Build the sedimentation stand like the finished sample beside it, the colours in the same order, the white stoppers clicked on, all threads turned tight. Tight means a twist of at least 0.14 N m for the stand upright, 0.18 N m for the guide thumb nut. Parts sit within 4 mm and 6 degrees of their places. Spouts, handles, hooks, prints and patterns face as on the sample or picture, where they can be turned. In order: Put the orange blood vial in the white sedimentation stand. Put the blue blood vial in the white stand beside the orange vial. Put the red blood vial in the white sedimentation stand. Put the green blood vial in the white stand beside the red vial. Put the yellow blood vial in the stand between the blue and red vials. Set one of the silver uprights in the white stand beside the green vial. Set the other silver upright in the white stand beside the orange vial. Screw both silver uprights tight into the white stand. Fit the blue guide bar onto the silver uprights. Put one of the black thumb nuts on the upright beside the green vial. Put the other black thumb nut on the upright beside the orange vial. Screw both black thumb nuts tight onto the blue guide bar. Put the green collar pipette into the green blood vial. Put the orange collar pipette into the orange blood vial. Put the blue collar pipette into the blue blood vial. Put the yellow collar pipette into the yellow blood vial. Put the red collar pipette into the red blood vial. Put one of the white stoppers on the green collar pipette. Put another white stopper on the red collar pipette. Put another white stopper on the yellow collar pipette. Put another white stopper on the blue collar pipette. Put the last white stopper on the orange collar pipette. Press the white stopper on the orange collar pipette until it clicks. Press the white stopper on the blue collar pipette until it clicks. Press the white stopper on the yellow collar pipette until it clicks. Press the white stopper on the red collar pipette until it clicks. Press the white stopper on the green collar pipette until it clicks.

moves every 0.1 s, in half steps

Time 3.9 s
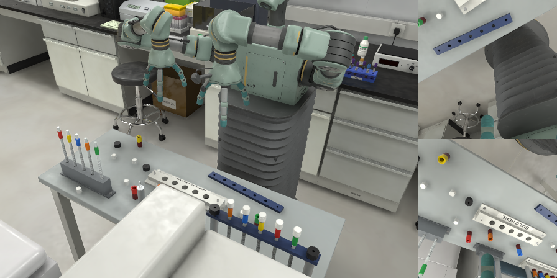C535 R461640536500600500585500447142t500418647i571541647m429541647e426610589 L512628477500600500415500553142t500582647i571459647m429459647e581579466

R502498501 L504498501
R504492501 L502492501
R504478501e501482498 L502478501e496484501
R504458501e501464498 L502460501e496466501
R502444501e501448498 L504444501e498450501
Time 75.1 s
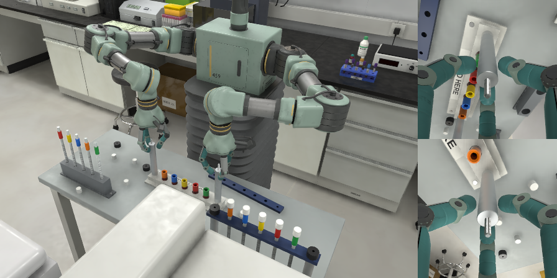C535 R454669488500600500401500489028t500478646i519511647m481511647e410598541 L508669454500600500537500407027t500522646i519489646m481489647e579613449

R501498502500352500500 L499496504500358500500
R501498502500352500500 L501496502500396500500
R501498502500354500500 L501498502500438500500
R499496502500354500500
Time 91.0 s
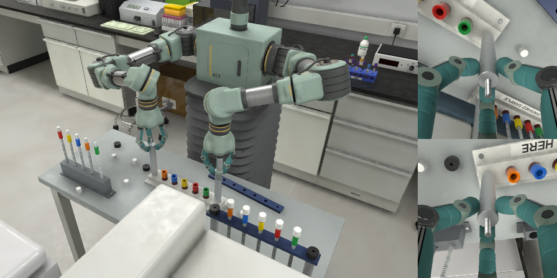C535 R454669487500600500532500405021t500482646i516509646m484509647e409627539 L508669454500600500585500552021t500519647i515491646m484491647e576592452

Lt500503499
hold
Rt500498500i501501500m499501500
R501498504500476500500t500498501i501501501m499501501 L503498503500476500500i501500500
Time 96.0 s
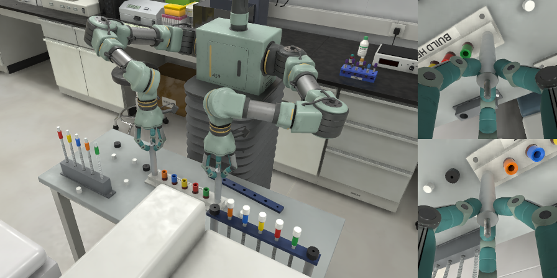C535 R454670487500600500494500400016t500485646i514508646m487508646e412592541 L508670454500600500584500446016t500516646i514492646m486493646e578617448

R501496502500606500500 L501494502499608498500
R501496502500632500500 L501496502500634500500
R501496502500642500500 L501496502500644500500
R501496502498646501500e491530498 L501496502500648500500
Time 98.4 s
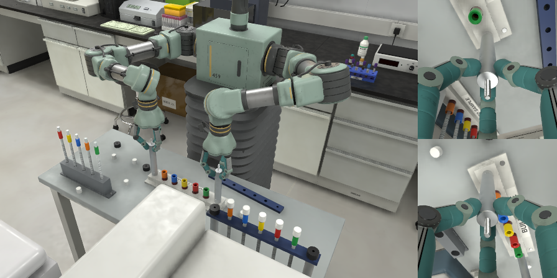C535 R454670487500600500600500501016t500484646i514507646m487508646e408617540 L509670454500600500553500585015t500516646i514492646m486493646e577594452

R501496504500648500500 L499494502500626500500
R501496502500648500500 L499494504500582500500
R501496502500648500500 L499494504500542500500
R501496502500648500500
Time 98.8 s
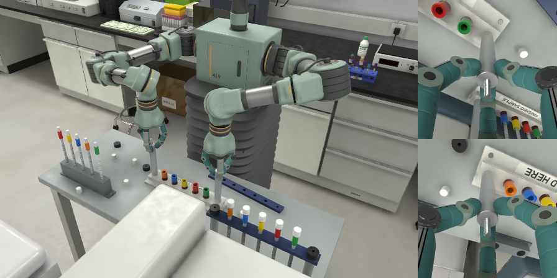C535 R454670487500600500571500429016t500484646i514507646m487508646e408623539 L509670454500600500585500553015t500516646i514492646m486493646e576592452

R501496504500624500500
R501496504500582500500
Ri475487483m524483482
hold
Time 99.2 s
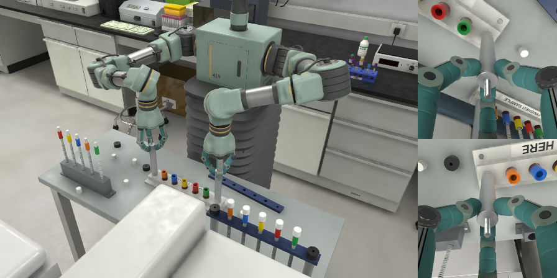C535 R454670487500600501533501406016t500484646i514508646m486508646e409627539 L509670454500600500585500552015t500516646i514492646m486493646e576592452

hold
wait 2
Rt500511495i487493493m513491493 Lt500490495i487508492m514506492
Rt500501500i499500500m501500500 Lt500499500i499500500m501500500
Rt500498500i501501500m499501500 Lt500502500i501499500m499499500
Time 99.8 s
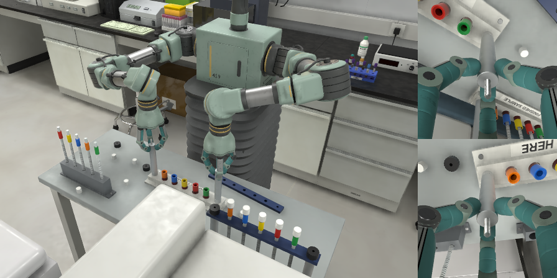C535 R454670487500600501532501405018t500483647i515508646m485509647e409627539 L508670454500600500585500552018t500517646i515492647m485492647e576592452

Rt500497500i502501500m498501500 Lt500503500i502499500m498499500
Rt500497499i503501499m497501499 L501498502t500503499i503499499m498499499
Rm498501499
Ri502501500 Lt500500499i502499500
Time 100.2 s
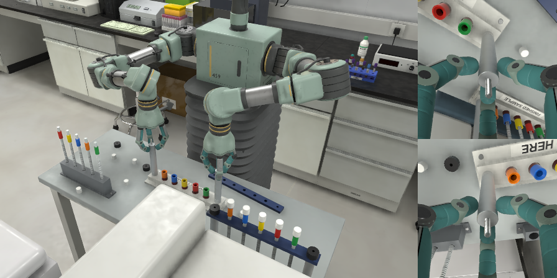C535 R454670488500600501532501405024t500480646i517509646m483510646e409627539 L508670454500600500585500552024t500521645i517491646m483491646e576592452

Rt500499500 Lt500500501m498499500
R501498502498476501500t500499501i501501501 L501498502500476500500i501499501
R501498502498434501500t500498501m499500501 L501498502500432500500t500501501m498498500
R501498502498394501500 L501496502500392500500
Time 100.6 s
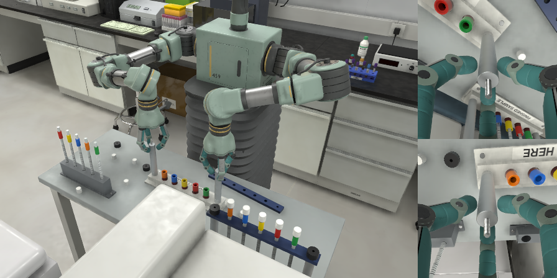C535 R454670487500600500548500413027t500479647i518510646m482511646e409626539 L508670454500600500575500566026t500521646i518490647m481490646e576592452

R499498502500368500500t500499500i501501500 L501496504500366500500t500501500i501499500
R501498502500358500500 L501496504498356501500t500501500
R501498502500354500500 L501498504498352501500
R501496502500352500500 L501498502498350501500
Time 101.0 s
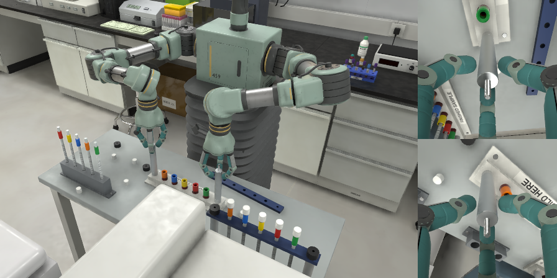C535 R454670487500600500595500469028t500478647i519511646m481511647e408620540 L508670454500600500508500600028t500522646i519489647m481489646e577595451

R501496502500352500500 L501498502500350500500
R501496502500352500500 L501498502501350502500
R501498502500352500500e499470502 L501498502500350500500
R501498502500352500500 L501496502500350500500
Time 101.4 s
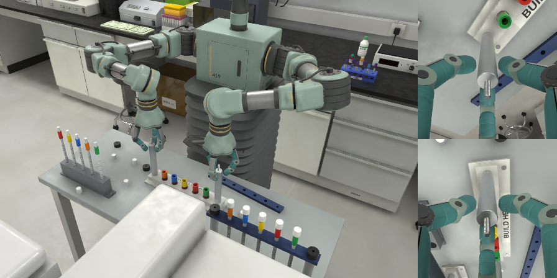C535 R454670487500600500588500547028t500478647i519511646m481511647e408614540 L508670454500600500434500575028t500522646i519489647m481489646e578598451

R501498502500352500500 L501498502500350500500
R501498502500352500500 L501498502498350501500
R501498502500352500500 L501498504498350501500
R501498504500352500500 L501496504500350500500
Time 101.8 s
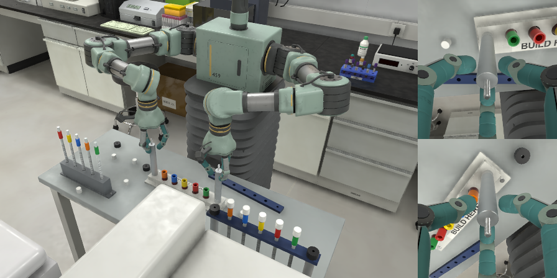C535 R454670487500600500528500596028t500478647i519511646m481511647e408609540 L508670454500600500400500504028t500522646i519489647m481489646e578601450

R499496504500352500500 L501496502500350500500
R501496504500352500500 L501498502500348500500
R501496502500352500500 L501498502500348500500
R501498502500352500500 L501498502498350501500
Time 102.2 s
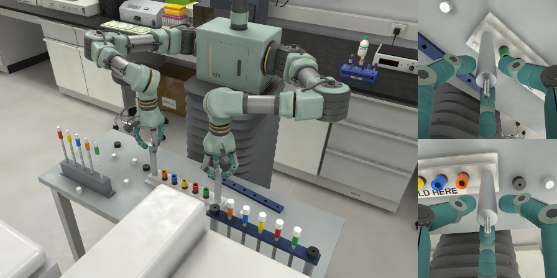C535 R454670487500600500460500592028t500478647i519511646m481511647e409603540 L508670454500600500422500438028t500522646i519489647m481489646e578605449

R501498502500352500500 L501498502500350500500
R501498502500352500500 L501498504500350500500
R501498502499352498500 L501498504500350500500e493524498
R501496502499352498500 L501496502500350500500
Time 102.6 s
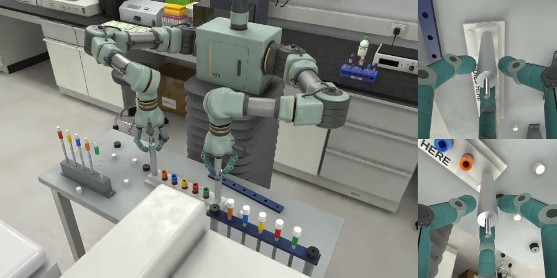C535 R454670487500600500404500526028t500478647i519511646m481511647e410599540 L509670454500600500500500400028t500522646i519489647m481489646e579610449

R501498502500352500500e506488498 L501496502500350500500
R499496502500352500500 L501498502498350501500
R501498504500352500500 L501498504500350500500
R501496504500352500500 L501498502500374500500
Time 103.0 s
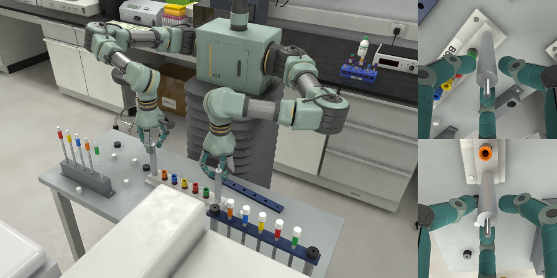C535 R454670487500600500414500450028t500478647i519511646m481511647e410596541 L509670454500600500572500431028t500522646i519489647m481489646e579614449

R501496502500352500500 L499496502500416500500
R501498502500352500500
R499498502500352500500
R501498502500376500500 L501498504
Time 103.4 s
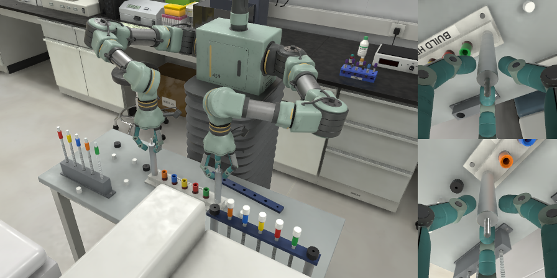C535 R454670487500600500475500403028t500478647i519511646m481511647e411593541 L508670454500600500588500452028t500522646i519489647m481489646e578616448

R501498502500418500500
hold
hold
hold
